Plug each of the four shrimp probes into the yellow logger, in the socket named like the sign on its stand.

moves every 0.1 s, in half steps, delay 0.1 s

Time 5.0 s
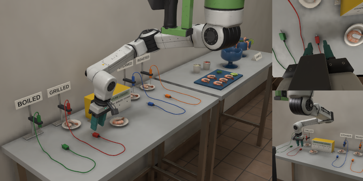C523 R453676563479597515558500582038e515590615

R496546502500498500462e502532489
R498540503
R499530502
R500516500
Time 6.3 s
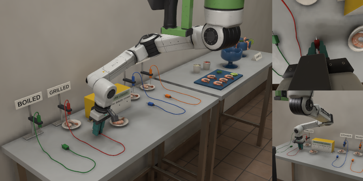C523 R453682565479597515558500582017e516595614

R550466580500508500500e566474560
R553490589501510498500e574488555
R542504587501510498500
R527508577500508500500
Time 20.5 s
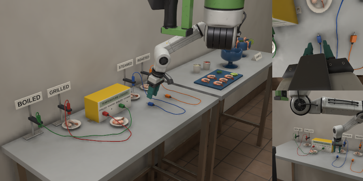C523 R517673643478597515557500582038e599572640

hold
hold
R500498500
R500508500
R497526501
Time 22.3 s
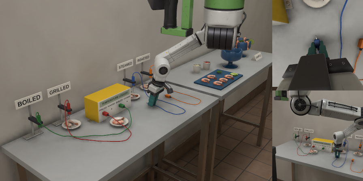C523 R517687644479597515557500582017e597581640

R471446471501502498500
R455446452501504498500
R440464439500508500500e446498509
R433488435500512500500e435522506
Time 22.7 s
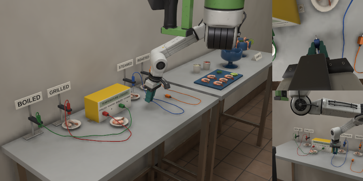C523 R511677638479597515558500581017e592576641

R430504443500510500500
R435508460500508500500
R451510483
R464508500
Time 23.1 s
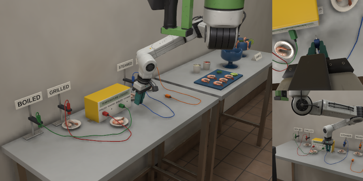C523 R497676626481597517564500577017e578580642

R481504506
hold
hold
hold
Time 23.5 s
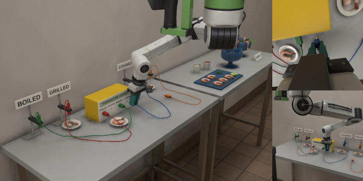C523 R493677627480597517564500576017e573582641

R495498504
R490498510
R488498511
R489500509
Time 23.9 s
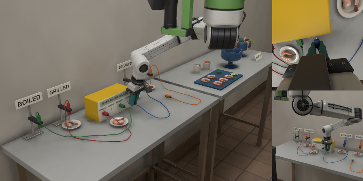C523 R491677628481597516564500576017e572582641

R490500508
R489498509
R488500511
R488500511
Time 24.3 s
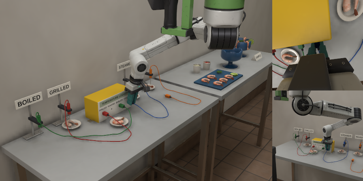C523 R489677629481597516564500576017e571582641

R487500513
R485500514
R488500511
R489500509502502504500
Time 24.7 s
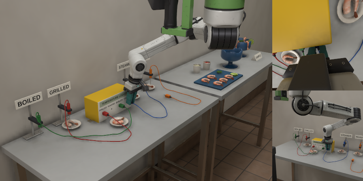C523 R488677630481597516564500577017e570582641

hold
hold
R498500503
R504500498
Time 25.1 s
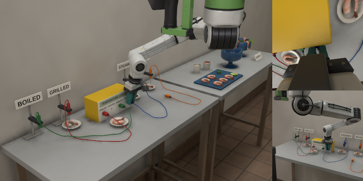C523 R488677630481597516565500576017e570582641

R505500496
hold
hold
R504498498499500497521
hold
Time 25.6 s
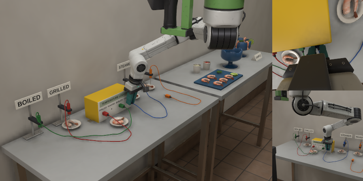C523 R488677630480596517565500576017e570582641

hold
R505498496500500500500
hold
hold
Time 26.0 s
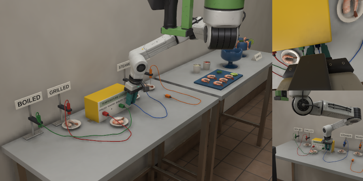C523 R489677630480597517565500576030e570582641

hold
R500500500
R504490498
R510472492
R527454496e533472505
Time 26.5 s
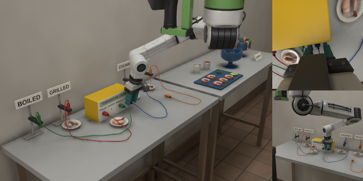C523 R489677630480597517565500576038e571581641

R548446508e557464505
R567458529500502500500
R577486550
R582508564498502499500
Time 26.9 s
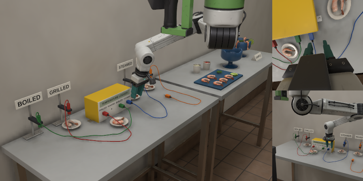C523 R498667632480596517565500576038e581574642

R584512569500502500500
R585512568500502500500e586496484
R582514568500502500500
R582514568500504500500
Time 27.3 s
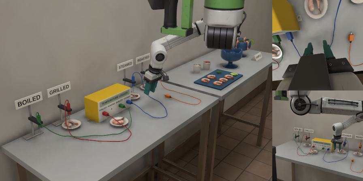C523 R516669646481597517566500575038e599572640

R582512568
R581512565500502500500
R576512562500502500500
R564510551
